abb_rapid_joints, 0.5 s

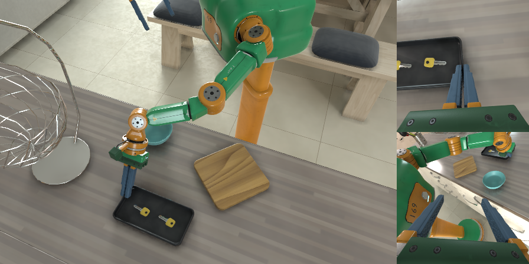R joints 76 50 -36 106 -51 90 -2, 294 -55 283, -15 80 -58, 90 -13 -41, 80. L joints 69 32 -70 49 39 -68 -113, 551 342 19, 41 40 -82, 70 -71 0, 3. Torso joints 849. Camera 507 788 829, -23 -56 -80, -92 38 0
T_ROB_R: MoveAbsJ [75.6,49.6,-36.1,106.3,-50.7,90.1,-1.9], vmax, fine, tool0;
T_ROB_R: g_MoveTo 80.0;
T_ROB_L: MoveAbsJ [68.7,32.0,-69.9,48.6,38.8,-67.5,-112.7], vmax, fine, tool0;
T_ROB_L: g_MoveTo 3.2;
Set_torso [848.7];

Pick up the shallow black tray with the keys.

T_ROB_R: MoveAbsJ [75.6,49.8,-35.8,106.8,-50.5,90.0,-1.7], vmax, fine, tool0;
T_ROB_L: MoveAbsJ [71.4,35.1,-68.9,55.8,39.8,-74.0,-112.4], vmax, fine, tool0;
T_ROB_L: g_MoveTo 0.1;
